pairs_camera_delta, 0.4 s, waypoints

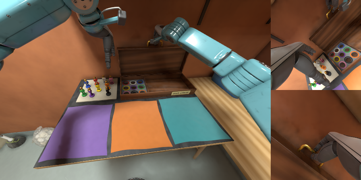R 122 -302 561, -7 15 99, -9 -99 15, 0, tips 12 37 124, 17 52 124, 6 45 63. L -105 -132 384, 0 73 68, 5 68 -73, 96, tips 15 12 123, 21 -106 124, 4 -106 125. Base. Head -3 43. Camera 425, 0 -73 -68

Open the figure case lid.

R: position x=+1 y=+0 z=+0 rotation rx=-0.2 ry=+0.1 rz=+0.0 grip=+12 thumb thumb_x=+2 thumb_y=-10 thumb_z=+0 index index_x=-1 index_y=+10 index_z=+1 middle middle_x=+0 middle_y=-1 middle_z=+7 | L: position x=+0 y=+0 z=+0 rotation rx=+0.0 ry=+0.0 rz=-0.1 | base forward=+0 left=+0 turn_left=+0.0 | head pan=+0.0 tilt=-0.1
